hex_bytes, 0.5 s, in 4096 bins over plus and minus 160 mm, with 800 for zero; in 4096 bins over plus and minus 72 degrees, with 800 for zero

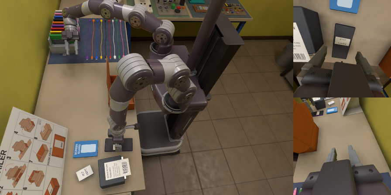R -372 765 806, 10 62 -78, -99 -1 -14, 40. L -57 876 317, 1 100 1, -6 -1 100, 94. Base. Camera 1709, 8 83 56, 100 -10 0

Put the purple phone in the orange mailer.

80080980680080080093E8147EBA58800800800000800800800
